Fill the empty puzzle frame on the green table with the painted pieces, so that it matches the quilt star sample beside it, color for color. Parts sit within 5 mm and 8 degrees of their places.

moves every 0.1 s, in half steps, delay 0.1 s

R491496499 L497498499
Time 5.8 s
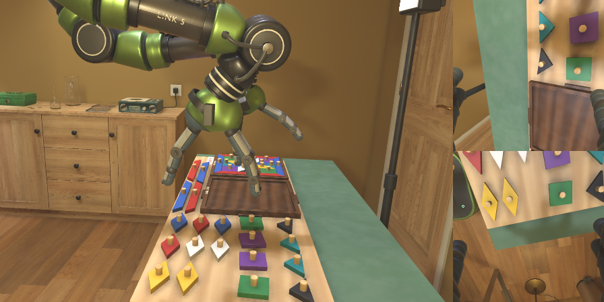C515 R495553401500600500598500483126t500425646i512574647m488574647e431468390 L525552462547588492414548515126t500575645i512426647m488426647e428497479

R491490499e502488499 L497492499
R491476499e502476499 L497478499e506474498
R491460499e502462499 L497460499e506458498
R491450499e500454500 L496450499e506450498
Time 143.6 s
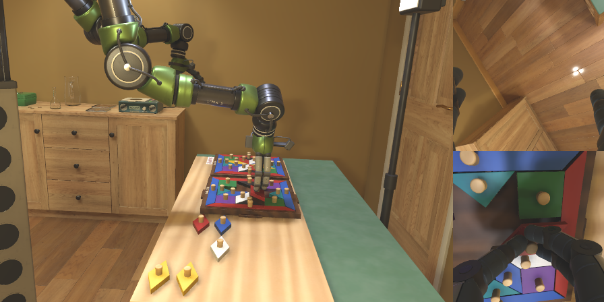C515 R527589501500599489502489401001t500491646i512504645m488513648e444511475 L463543665534588534438548438126t500575645i512426647m488426647e394488596

hold
R497500499
hold
hold
R498500501499500503500
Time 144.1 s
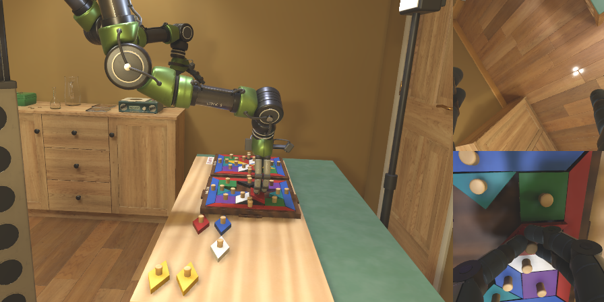C515 R527591502501599489502489401001t500491646i512504645m488513648e444511476 L463543665534588534438548438126t500575645i512426647m488426647e394488596

R498502501495498506500
R499506503495498506500
R498510501
R498512501499500503500
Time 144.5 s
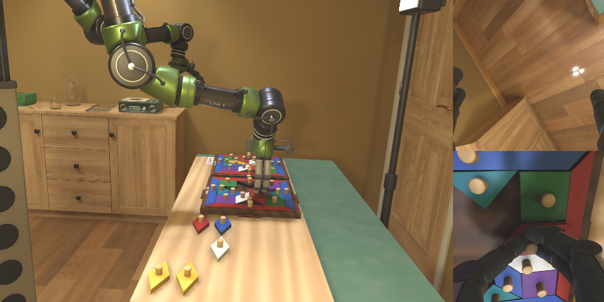C515 R527592502498599487503487401001t500491646i512504645m488513648e446511476 L463543665534588534438548438126t500575645i512426647m488426647e394488596

R497512499
R497510499
R497510499
R497508499
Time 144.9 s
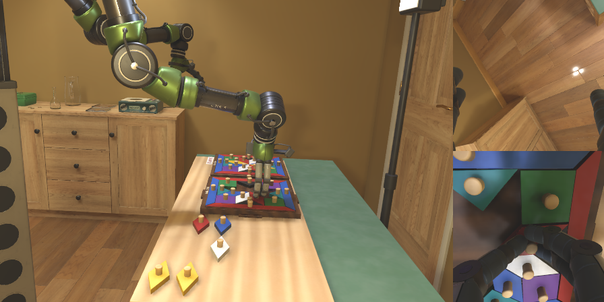C515 R527594502497599487503487401001t500491646i512504645m488513648e447510476 L463543665534588534438548438126t500575645i512426647m488426647e394488596

hold
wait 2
Rt500502499m500495498
R497500499500502500500t500499500m500499500
R497500499500504500500t500498500i500502500m500502500
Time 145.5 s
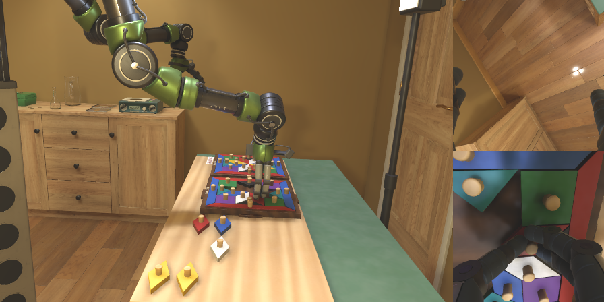C515 R527595502497599487503487401001t500491646i512504645m488514648e448510476 L463543665534588534438548438126t500575645i512426647m488426647e394488596

R497498499t500497500i500503500m500503500
R497492499t500496500i500505500m500504500
R497482499500502500500t500491500i500510501m500507499
R497468499t500490500i500512501
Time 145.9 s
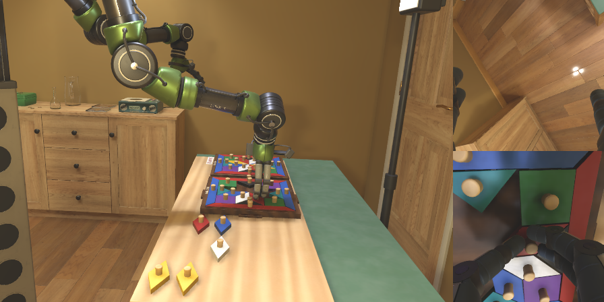C515 R527594502497599487502487401008t500487646i512508645m488517648e447510476 L463543665534588534438548438126t500575645i512426647m488426647e394488596

R497460497t500493500i500510501m500503499
R489458485501498497500
R478464463i500503501m500499500
R457478430501500497500
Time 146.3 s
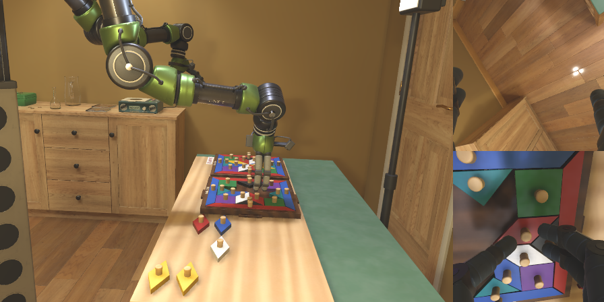C515 R526588500498599487501487401024t500479646i512518646m488521647e445511476 L463543665534588534438548438126t500575645i512426647m488426647e394488596

R443490398503502497500i500501500
R431496381503506497500
R430498375503508497500
R427498374501508497500
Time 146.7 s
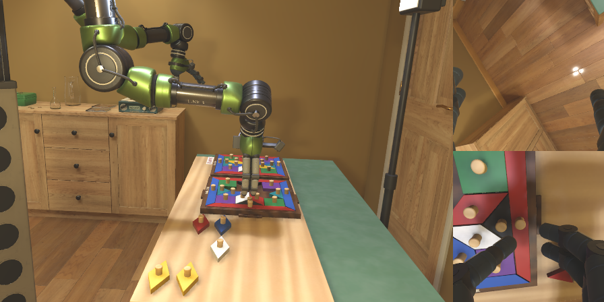C515 R516586483499599490499490401024t500479646i512519646m488520647e433512473 L463543665534588534438548438126t500575645i512426647m488426647e394488596

R429500373499508498500
R430500375498508501500
R430500375498508501500
R429500373498508501500
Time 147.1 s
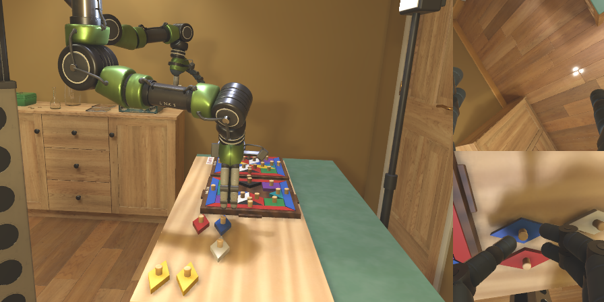C515 R503586461500600491494491401024t500479646i512520646m488520647e422512474 L463543665534588534438548438126t500575645i512426647m488426647e394488596

R429500373498508501500
R429500373498508501500
R429500373499508503500
R428500371499506503500
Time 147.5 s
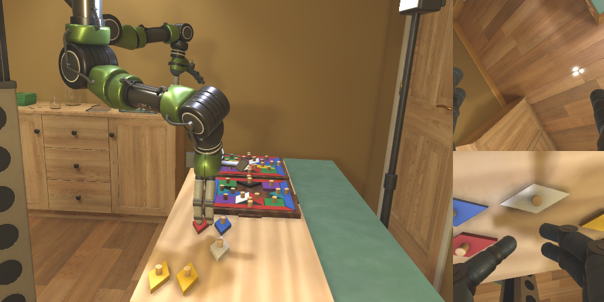C515 R490586438500600491489491401024t500479646i512520646m488520647e421512477 L463543665534588534438548438126t500575645i512426647m488426647e394488596

R431500373497506503500
R436508384496506501500
R445514398498506501500
R457520423498506501500
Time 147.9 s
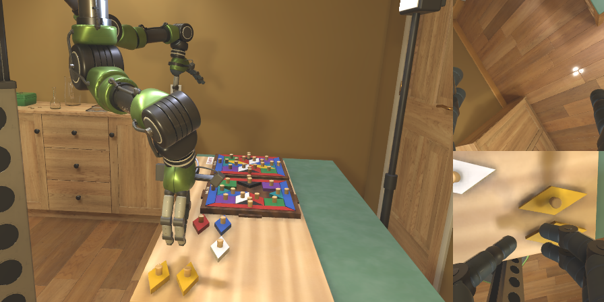C515 R478586417499600490485490402024t500479646i512520646m488520647e426513474 L463543665534588534438548438126t500575645i512426647m488426647e394488596

R471522446
R483516472
hold
hold
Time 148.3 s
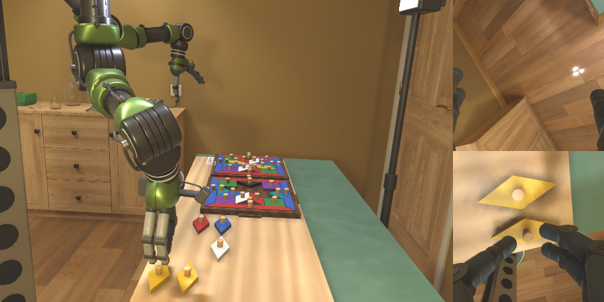C515 R474590408499599490483490402024t500479646i512520646m488520647e429513469 L463543665534588534438548438126t500575645i512426647m488426647e394488596

hold
R498516501t500505500i500496500m500495499
R498532501501500502500m500494499
R500538500t500505500i500495500m500494500
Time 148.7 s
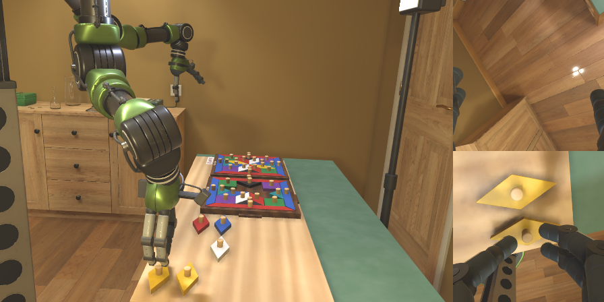C515 R474591408498599489483489402020t500481646i512518646m488518647e429513469 L463543665534588534438548438126t500575645i512426647m488426647e394488596

R500530500t500505500i500495500m500495500
Rt500505500i500495500m500495500
R498506501t500505500i500495500m500495500
Rt500506500i500495500m500495500
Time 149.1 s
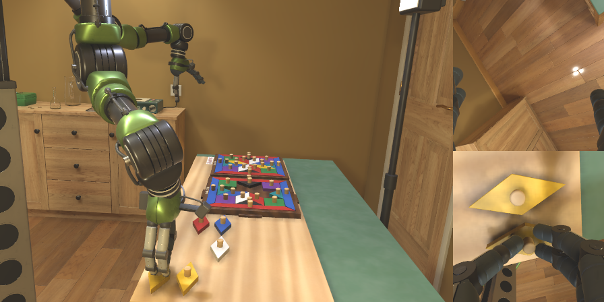C515 R474596408497599490483489402009t500487646i512513647m488513647e430512467 L463543665534588534438548438126t500575645i512426647m488426647e394488596

Rt500500499i500495500m500500499
Ri500495500m500500499
Rt500499499i500495500
Rt500505499i500499499m500496499
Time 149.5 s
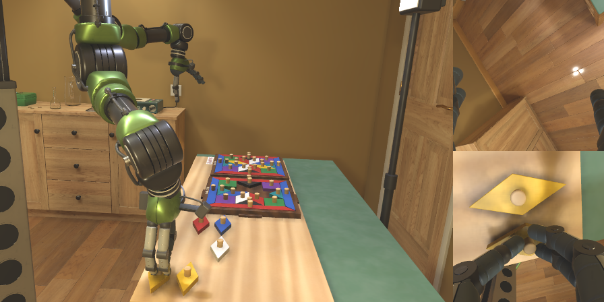C515 R474596409498599490483489402006t500487645i512507647m488513647e430512467 L463543665534588534438548438126t500575645i512426647m488426647e394488596

Rt500508498i500499498m500494498
Rt500507498
Rm500494498
Rt500504499
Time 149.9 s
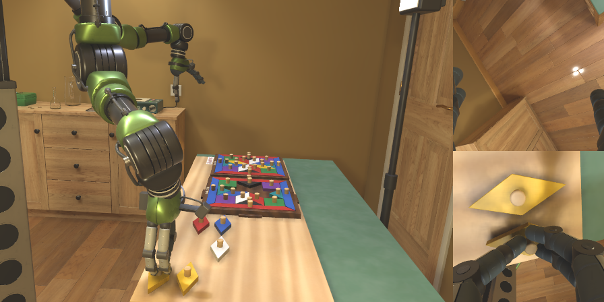C515 R474596409498599490483489402002t500490645i512505645m488513647e430512467 L463543665534588534438548438126t500575645i512426647m488426647e394488596

R497498499
R497488499m500493498
R497476499
R498462501
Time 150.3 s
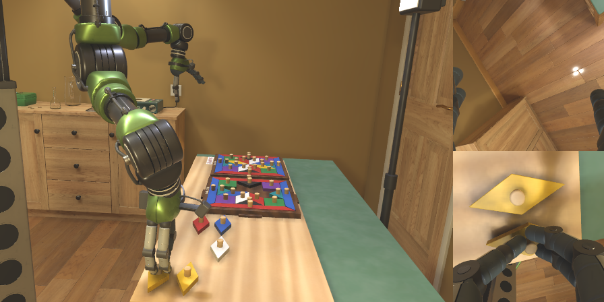C515 R474595408498599490483489402002t500490645i512505645m488513647e430512467 L463543665534588534438548438126t500575645i512426647m488426647e394488596

R499454504500498500500
R504452520499492498500
R511456543499484498500
R524470585500472500500
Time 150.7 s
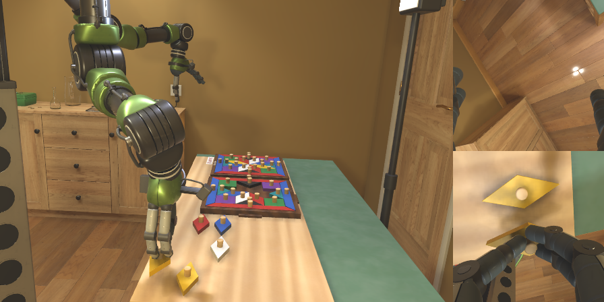C515 R474588411498599489486489402002t500490646i512505645m488513647e429513470 L463543665534588534438548438126t500575645i512426647m488426647e394488596

R537484618500460500500
R542494642500450500500
R545498649502448499500
R545500649502448499500
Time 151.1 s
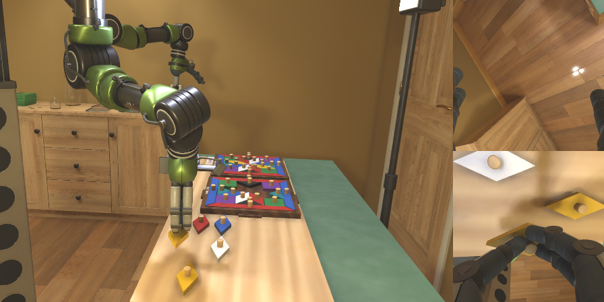C515 R481585431501599489511489401002t500490646i512505645m488513647e422512478 L463543665534588534438548438126t500575645i512426647m488426647e394488596

R545500649502448499500
R545500649502446499500
R545500649504446499500
R547500649504448499500
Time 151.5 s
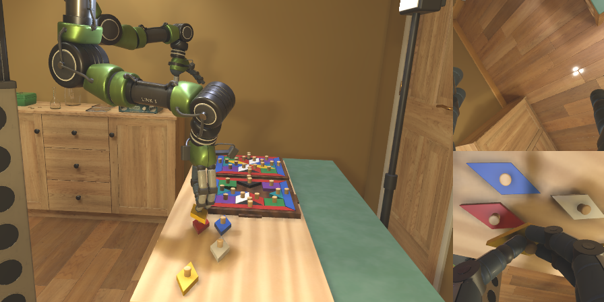C515 R490585458504599489542489410002t500490646i512505645m488513647e416512478 L463543665534588534438548438126t500575645i512426647m488426647e394488596

R547500651504448499500
R545500651504448499500
R545500651502446499500
R545500649502446499500
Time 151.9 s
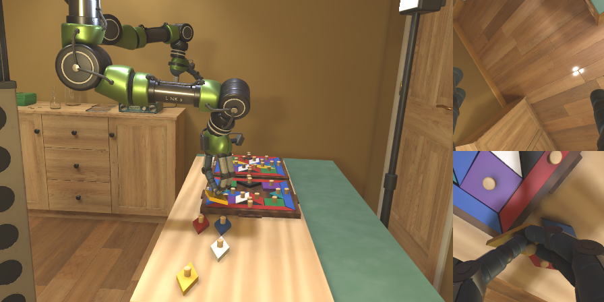C515 R499585485507599491568489428002t500490646i512505645m488513647e420512473 L463543665534588534438548438126t500575645i512426647m488426647e394488596

R546500647502448499500
R542504636504452499500
R537508618504458501500
R528514590503468501500
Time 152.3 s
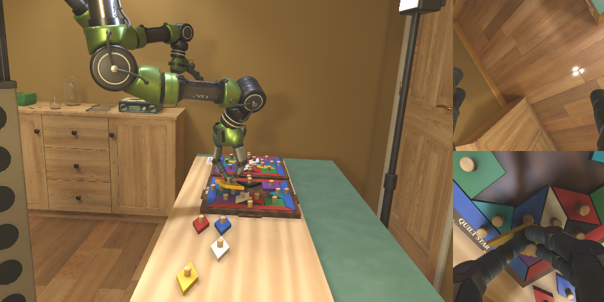C515 R507586510509599494587489453002t500490646i512505645m488513647e435512475 L463543665534588534438548438126t500575645i512426647m488426647e394488596

R519518561502480499500
R508522531502490499500
R502520512
R498514501
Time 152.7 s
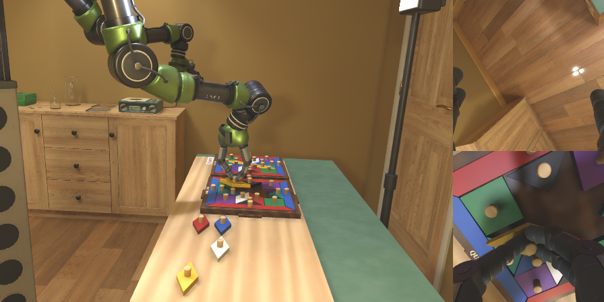C515 R510589521510599496592490463002t500490646i512505645m488513647e445511481 L463543665534588534438548438126t500575645i512426647m488426647e394488596

hold
hold
hold
R500498500
R501500502496498501500
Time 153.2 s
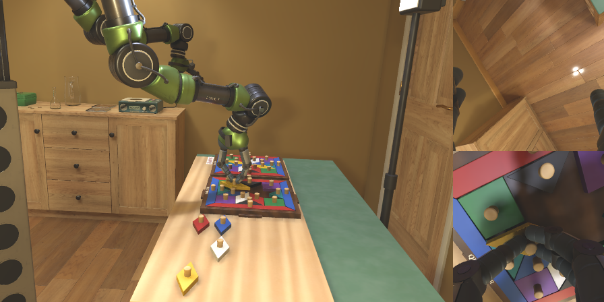C515 R510591521510599496593490464002t500490646i512505645m488513647e445511481 L463543665534588534438548438126t500575645i512426647m488426647e394488596

R499500503492498502500
R499504503
R498508501
R497512499
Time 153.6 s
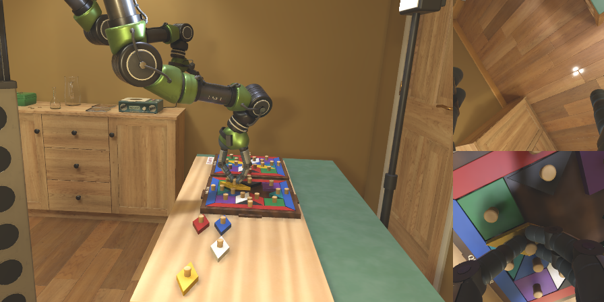C515 R510591521508599493593490465002t500490646i512505645m488513647e447510482 L463543665534588534438548438126t500575645i512426647m488426647e394488596

R497510499
R496510499
R496510499
R496508501
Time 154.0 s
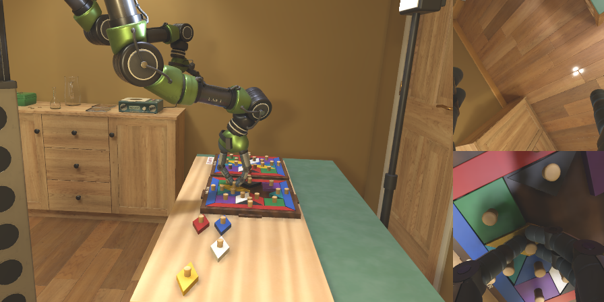C515 R510594521508599493593490465002t500490646i512505645m488513647e447510483 L463543665534588534438548438126t500575645i512426647m488426647e394488596

R498504501
hold
hold
Rt500503499m500495498
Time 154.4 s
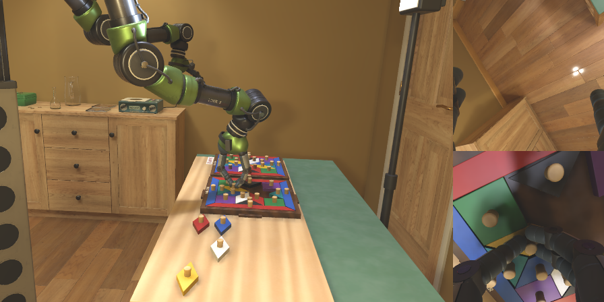C515 R510595522508599493593490465002t500490646i512505645m488513647e448510483 L463543665534588534438548438126t500575645i512426647m488426647e394488596

R497498499500502500500t500501499m500498499
R499498498500504500500t500499500i500501500m500501500
Rt500498500i500503500m500502500
R499490498t500496500i500504500m500503500
R497480499t500495500i500505500m500504500
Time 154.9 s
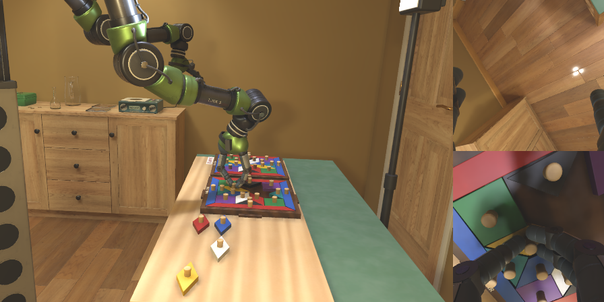C515 R510594522508599493592490463006t500488646i512507645m488515647e448510483 L463543665534588534438548438126t500575645i512426647m488426647e394488596

R497468499t500491500i500510501m500507499
R497460497500502500500t500493500i500510502m500504500
R492462482502504499500i500508502
R482468457502510499500i500505501
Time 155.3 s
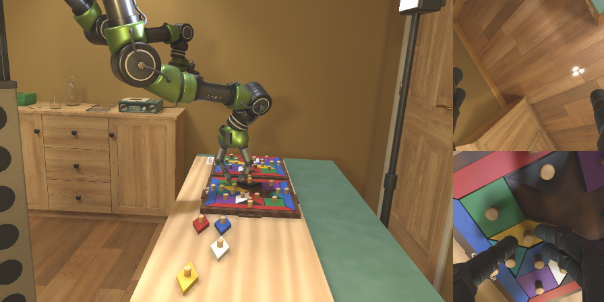C515 R510589521508599493592490462021t500480646i512516646m488520647e446510482 L463543665534588534438548438126t500575645i512426647m488426647e394488596

R471480419503524497500
R458490385503536497500m500500499
R449496365503546497500
R448498359502550499500
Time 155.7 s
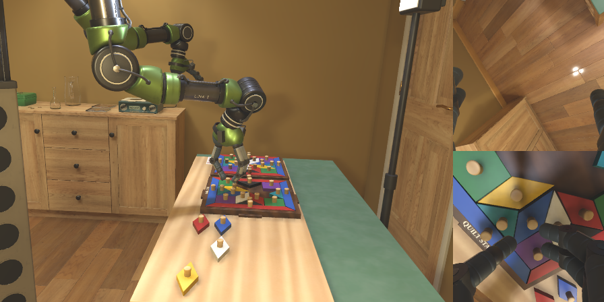C515 R504586506509599494585489448024t500479646i512519646m488520647e436512476 L463543665534588534438548438126t500575645i512426647m488426647e394488596

R448498359500550500500
R451502362500550500500
R454508374499544498500
R459516389497540499500
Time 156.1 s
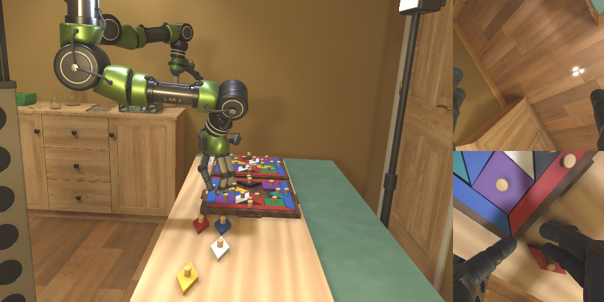C515 R495586481507600493565490425024t500479646i512520646m488520646e420512472 L463543665534588534438548438126t500575645i512426647m488426647e394488596

R469520415498530501500
R477522440498520501500
R490516468498510501500
hold
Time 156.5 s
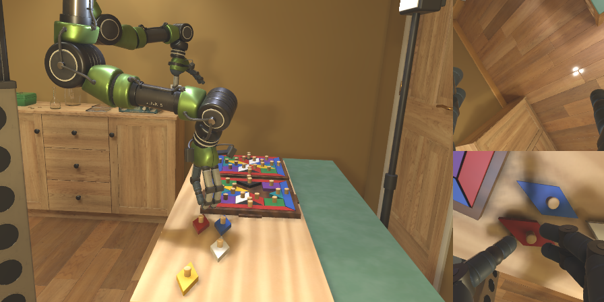C515 R490589467505600492551490415024t500479646i512520646m488520646e414512476 L463543665534588534438548438126t500575645i512426647m488426647e394488596

R499502496
hold
hold
R497516499t500505500i500495500m500496500
R497530499499500498500
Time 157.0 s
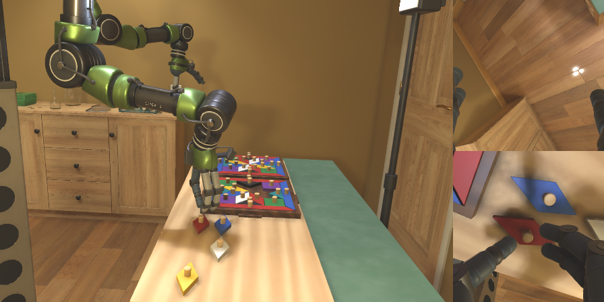C515 R490590466505599491550490414024t500479646i512520646m488520646e414512476 L463543665534588534438548438126t500575645i512426647m488426647e394488596

R497536499t500505500m500496500
R499528498t500505500i500495500m500496500
R499516498t500505500i500495500m500496500
Rt500505500i500495500m500496500
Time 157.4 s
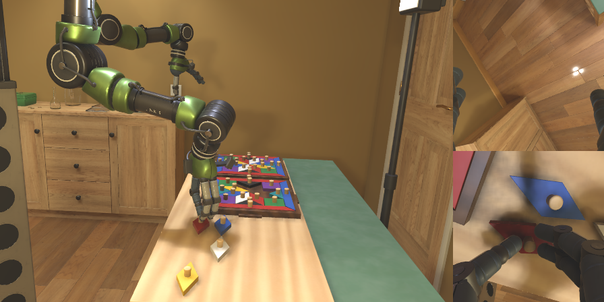C515 R490596466506599491550489414012t500485646i512514647m488516646e415512476 L463543665534588534438548438126t500575645i512426647m488426647e394488596

Rt500505500i500495500m500496500
R497500499t500503500i500495500m500496500
Rt500500499i500495500m500501500
R497500499t500502499i500500499m500499499
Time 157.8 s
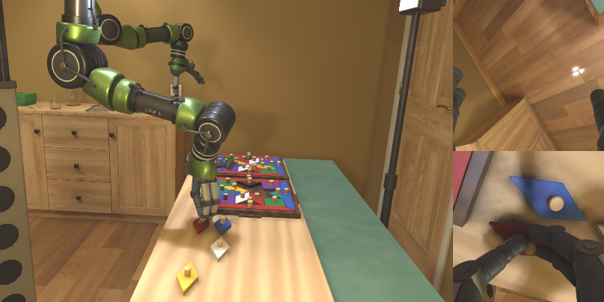C515 R490596466506599491550489414005t500489646i512508647m488513647e415512476 L463543665534588534438548438126t500575645i512426647m488426647e394488596

Rt500505498i500498499m500496499
Rt500506498m500495498
Ri500498499
Rm500494498
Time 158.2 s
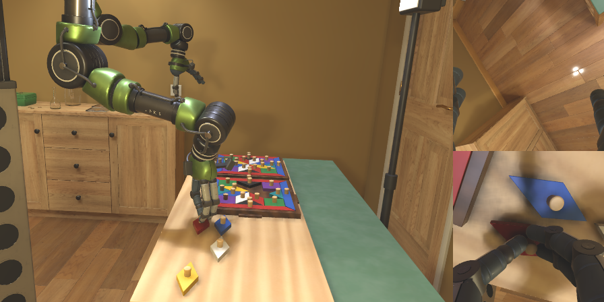C515 R490596466506599491550489414002t500490645i512506646m488514647e415512476 L463543665534588534438548438126t500575645i512426647m488426647e394488596

hold
R497496499
R497488499
R497476499
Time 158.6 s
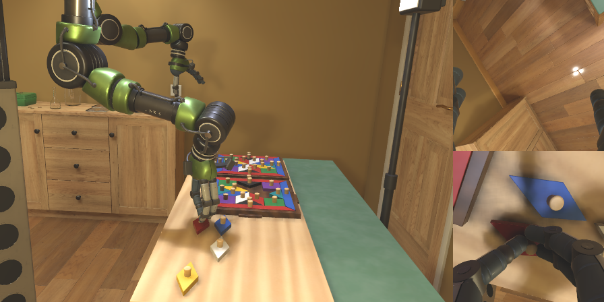C515 R490596466506599491550489414002t500491645i512505645m488514647e415512476 L463543665534588534438548438126t500575645i512426647m488426647e394488596

R499462498
R501454502
R507452517500496500500
R516456537500492500500
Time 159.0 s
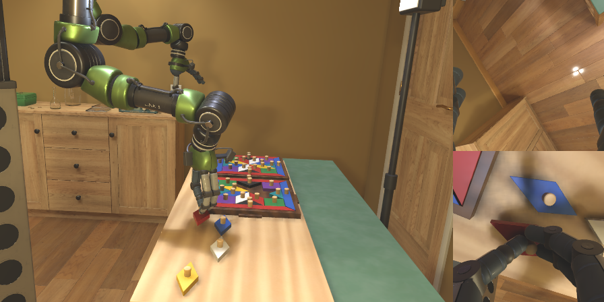C515 R490590467506599491550489414002t500491645i512505645m488514647e414512476 L463543665534588534438548438126t500575645i512426647m488426647e394488596

R530470570501484502500
R544486600501478502500
R552496620501474502500
R555500628502472499500
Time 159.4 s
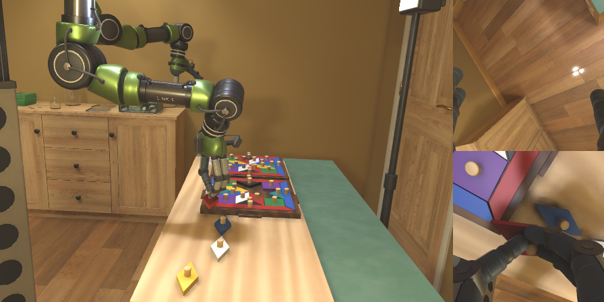C515 R496585480506599491559489420002t500491645i512505645m488514647e417512473 L462543665534588534438548438126t500575645i512426647m488426647e394488596

R555498629502472499500
R555498628502472499500
R555498628502472499500
R554500626502472499500
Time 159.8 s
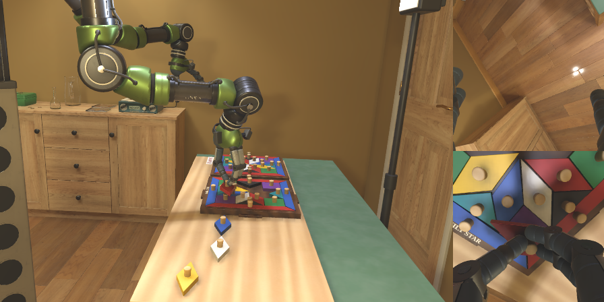C515 R506585503507599492572489431002t500491645i512505645m488514647e430513473 L463543665534588534438548438126t500575645i512426647m488426647e394488596

R549502617502474499500
R542508600502476499500
R531514574502482499500
R520518550502488499500
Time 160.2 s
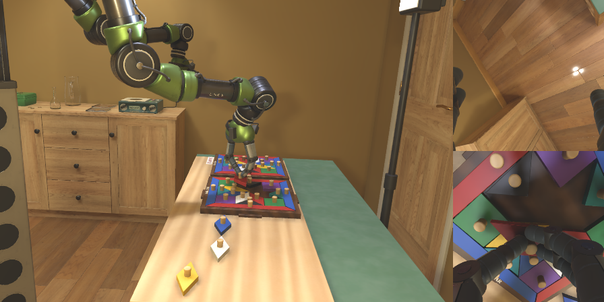C515 R515586523509599493582489444002t500491645i512505645m488514647e446510481 L463543665534588534438548438126t500575645i512426647m488426647e394488596

R510522526
R503522510
hold
hold
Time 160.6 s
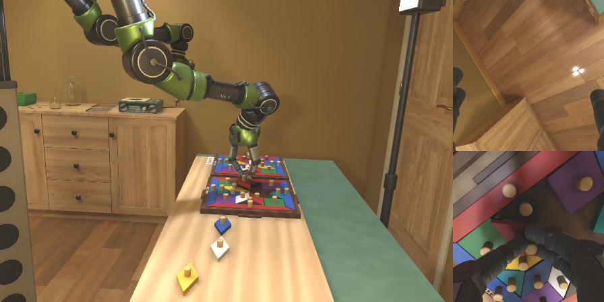C515 R517590528509599494584489447002t500491645i512505645m488514647e452508485 L463543665534588534438548438126t500575645i512426647m488426647e394488596

hold
R497500499
R496502501498498501500t500503499m500493497
R496504501496498501500
R496508501496498501500
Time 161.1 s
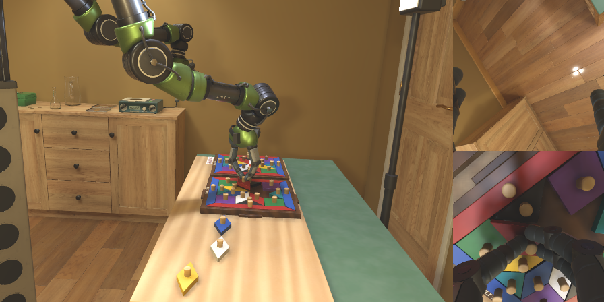C515 R517591528509599494584489447002t500491645i512505645m488514647e453508485 L463543665534588534438548438126t500575645i512426647m488426647e394488596

R496510499
R497512499
R497512499
R497512499
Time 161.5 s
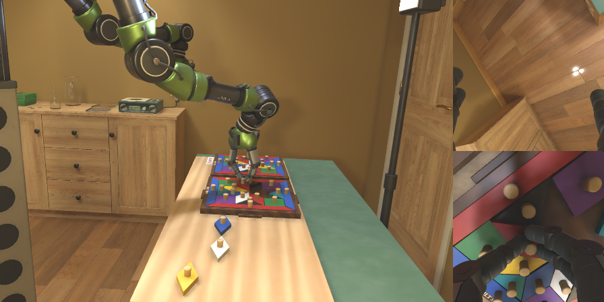C515 R517593528508599492584489448002t500490645i512505645m488513646e454508486 L463543665534588534438548438126t500575645i512426647m488426647e394488596

R497510499t500503499m500495498
Ri500501501m500496499
R497498499m500495499
hold
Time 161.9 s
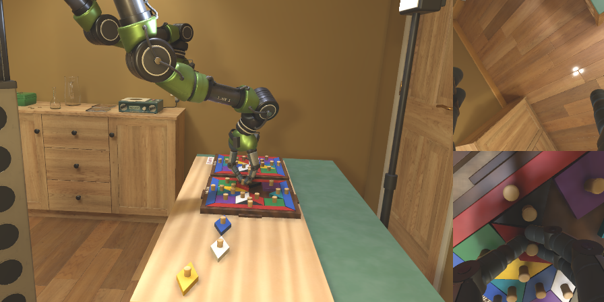C515 R517594528508599492584489448001t500491645i512505645m488514646e454508486 L462543665534588534438548438126t500575645i512426647m488426647e394488596

Rm500493498
hold
hold
hold
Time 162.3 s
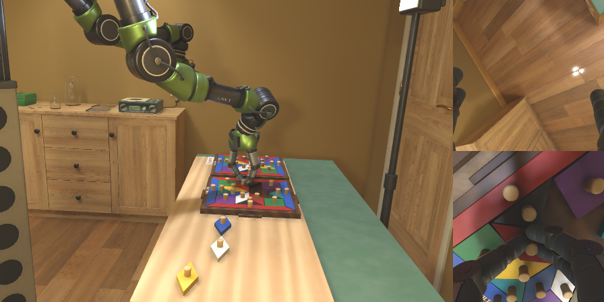C515 R517594528508599492584489448002t500491645i512506646m488514647e454508486 L463543665534588534438548438126t500575645i512426647m488426647e394488596

R496486501
R498476501
R498476501t500502499m500495498
hold
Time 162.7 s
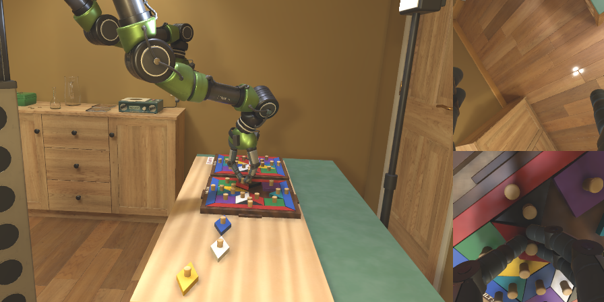C515 R517592528508599492584489448002t500490645i512506646m488514647e454508486 L463543665534588534438548438126t500575645i512426647m488426647e394488596

hold
hold
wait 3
R499498496
hold
